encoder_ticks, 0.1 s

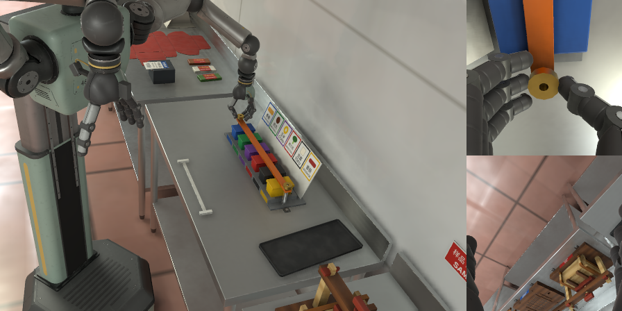R joints -15 147 35 101 -84 54 41, 455 -309 549, 0 0 -100, 0 100 0, 126, tips 0 -75 145, 23 74 147, 0 74 147, -23 74 147. L joints 67 97 -93 95 -64 1 131, 316 624 103, 0 0 -100, -74 -68 0, 24, tips 0 21 145, 23 -19 146, 0 -21 147, -23 -18 146. Torso joints 820. Base. Camera 1033 -917 1101, -35 74 -58, 86 49 11
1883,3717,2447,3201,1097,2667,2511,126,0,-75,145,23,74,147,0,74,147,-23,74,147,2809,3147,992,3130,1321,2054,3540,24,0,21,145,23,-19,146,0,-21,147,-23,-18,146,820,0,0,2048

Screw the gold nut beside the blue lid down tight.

1883,3718,2447,3201,1097,2667,2511,126,0,-75,145,23,74,147,0,74,147,-23,74,147,2781,3152,1014,3134,1334,2057,3216,8,0,8,140,23,-14,145,0,-13,145,-23,-15,145,820,0,0,2048
